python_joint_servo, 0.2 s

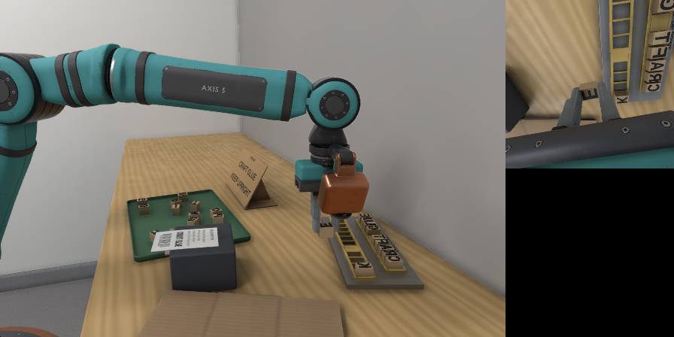R joints 32 24 74 0 82 80, 769 -437 908, 0 0 -100, 93 -37 -1, 25. Base. Camera 376 -931 1191, 43 86 -27, 89 -45 -2
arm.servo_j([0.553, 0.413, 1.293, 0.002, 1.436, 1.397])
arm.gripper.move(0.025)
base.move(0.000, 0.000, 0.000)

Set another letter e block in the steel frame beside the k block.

arm.servo_j([0.577, 0.505, 1.179, 0.000, 1.450, 1.463])
arm.gripper.move(0.000)
